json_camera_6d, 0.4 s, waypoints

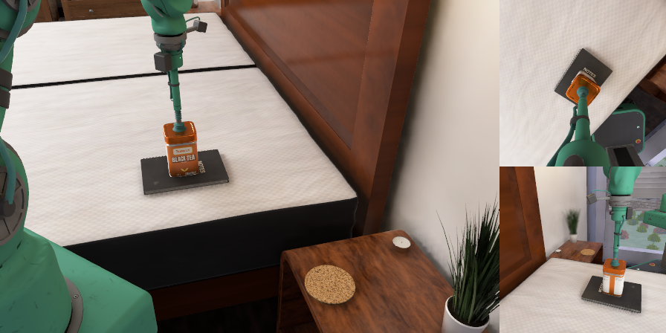R -171 -90 1047, 0 83 55, 86 28 -42, 40. Camera 674, 0 -83 -55
{"arm": {"position": [-0.171, -0.090, 1.047], "rotation": [0.506, -0.476, 0.720, 0.863, 0.282, -0.420], "gripper": 0.040}}

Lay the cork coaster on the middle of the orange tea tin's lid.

{"arm": {"position": [-0.121, -0.077, 0.996], "rotation": [0.506, -0.475, 0.720, 0.863, 0.281, -0.420], "gripper": 0.040}}
